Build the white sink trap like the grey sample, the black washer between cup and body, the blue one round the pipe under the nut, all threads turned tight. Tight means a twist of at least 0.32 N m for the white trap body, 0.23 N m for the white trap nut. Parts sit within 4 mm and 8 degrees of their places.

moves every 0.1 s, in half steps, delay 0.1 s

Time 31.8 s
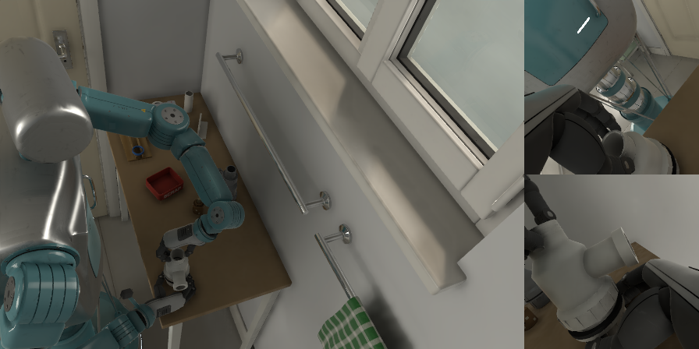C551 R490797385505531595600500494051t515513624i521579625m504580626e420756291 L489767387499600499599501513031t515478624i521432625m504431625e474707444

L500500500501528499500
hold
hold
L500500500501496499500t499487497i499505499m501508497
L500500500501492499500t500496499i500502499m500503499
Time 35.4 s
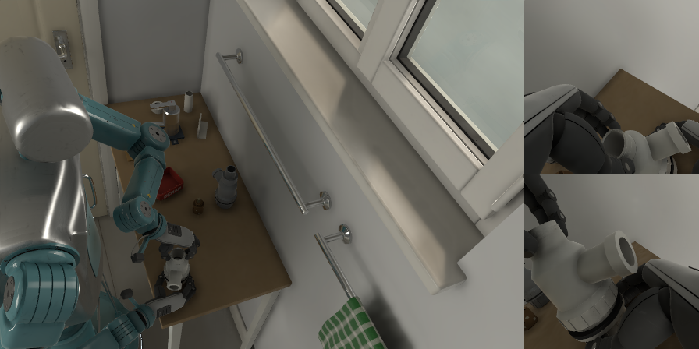C551 R490797385505531595600500494051t515513624i521579625m504580626e420756291 L490767386500600500403500474036t515479625i522429626m504428625e460733451

L500500500500510500500i500501500m500505500
L500500500500516500500t500493498i499505498m500501499
L499500499500524500500t501484497i499508498m500501499
L499500499499540501500t501479495i499512497m500503498
L499500499499560501500e498468559
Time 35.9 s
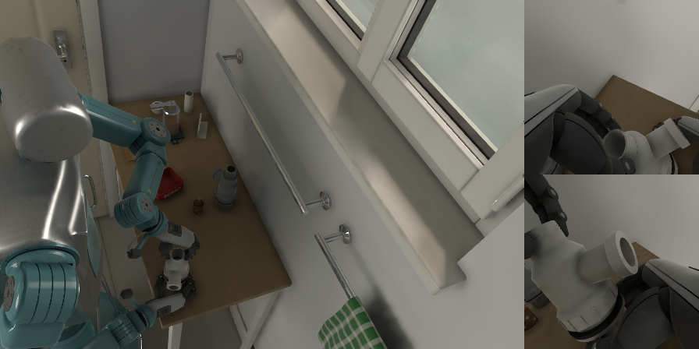C551 R490797385505531595600500494051t515513624i521579625m504580626e420756291 L490767386500600500401500487033t516479624i521431626m504430625e460732454

L499500501500584500500t500482496i500514496m501506498
L499500501500602500500
L497500500499610501500
L497502500499610501500e501428557
L497500500499602501500
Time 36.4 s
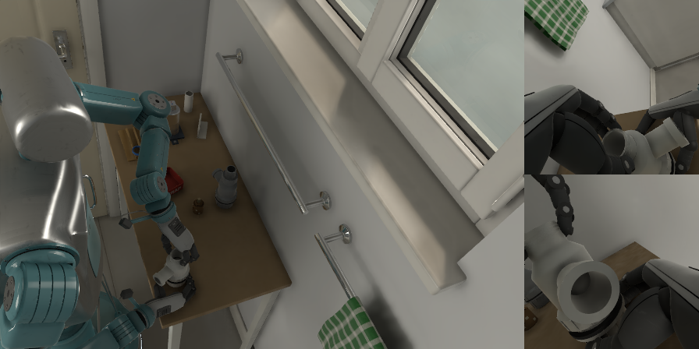C551 R490797385505531595600500494051t515513624i521579625m504580626e420756291 L489768385500600501419499559031t516477624i522431626m504431625e458721472

L499500501499592501500e521422512
L500500503499586501500
L501500501500584500500
L501500501500584500500e517508471
L499500501499592501500
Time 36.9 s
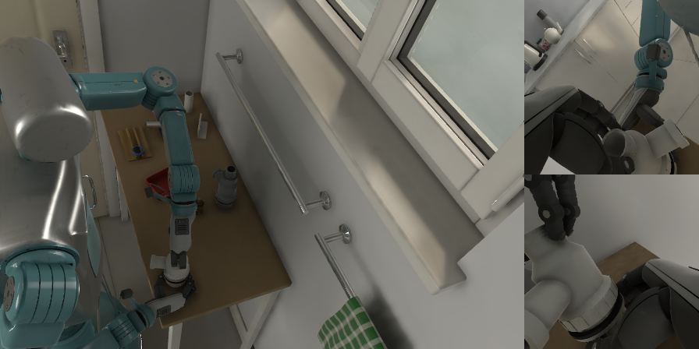C551 R490797385505531595600500494051t515513624i521579625m504580626e420756291 L489768386500600501489499599031t515478624i522432626m504431625e463705475

L499500501499604501500
L499500501499612501500
L499500501500614500500
L499500501500614500500e534494399
L501500501500614500500
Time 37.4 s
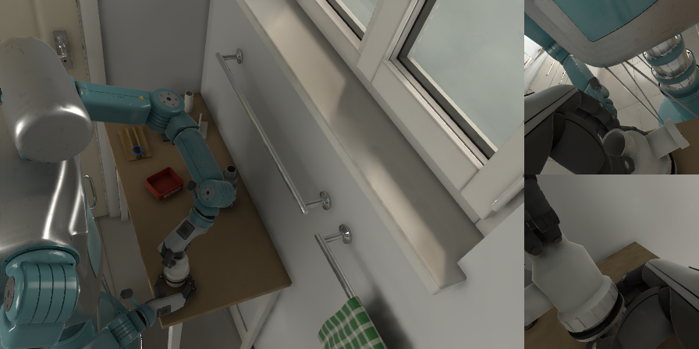C551 R490797385505531595600500494051t515513624i521579625m504580626e420756291 L489768387500600500573500569031t515478624i522432626m504431625e470710458

Rt504540488 L501500501500600500500e521482409
L500500500501582499500
L501500501501552499500
L500498500501524499500
hold
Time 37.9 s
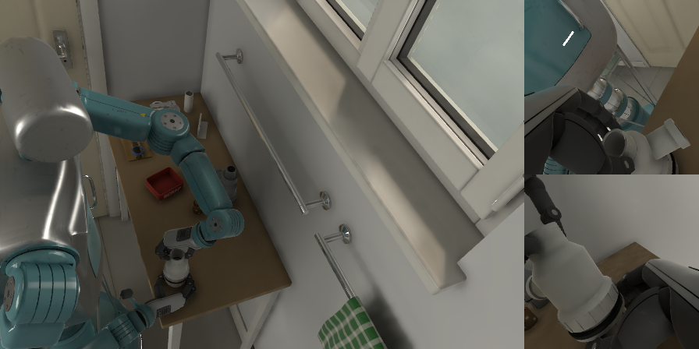C551 R490797385505531595600500494051t515513624i521579625m504580626e420756291 L489768387499600500600501497031t515478624i522432626m504431625e475707438

hold
L500500500
L500500500500498500500t500488497i499508498m500503499
L500500500500494500500t500497500i500502500m500501500
L500500500500490500500t500501500i500499500m500499500
L500500500500482500500t500501500i500498500m500498500
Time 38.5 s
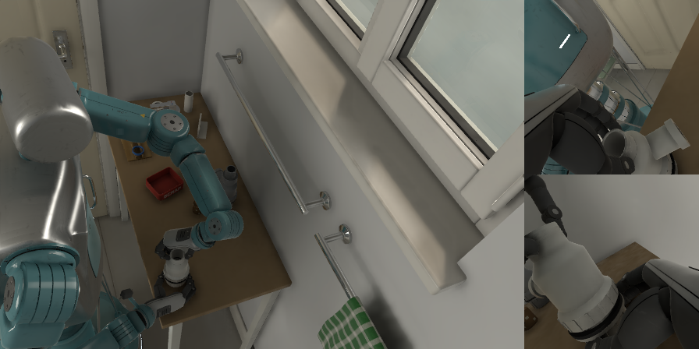C551 R490798385505531595600500494051t515513624i521579625m504580626e420756291 L489768387500600500600500496032t515478624i522431626m504430625e475707438

L499500501500470500500t500501500i500498500m500498500
L499500501500450500500t501502500i500497500m500497500e495504543
L499500499500430500500t501505500i500493500m500495500
L499500499500410500500i499494500m500495500
L499500499499396501500t500502500e472510598
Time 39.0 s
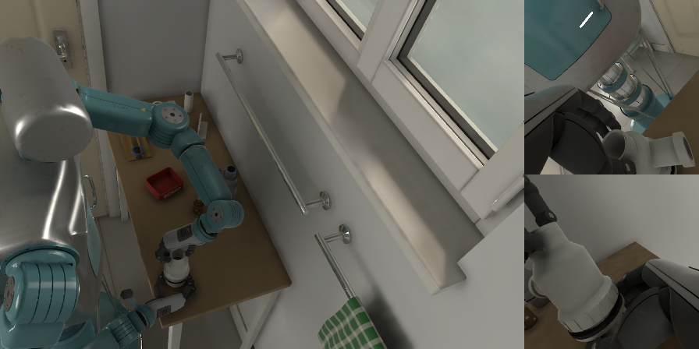C551 R490798385505531595600500494051t515513624i521579625m504580626e420756291 L489768387500600501595499532040t515482625i522427626m504427625e473708446

L500500500499388501500
L500500500500388500500
L500500497499394499500e464488580
L500500497499400499500
L500500497500408500500
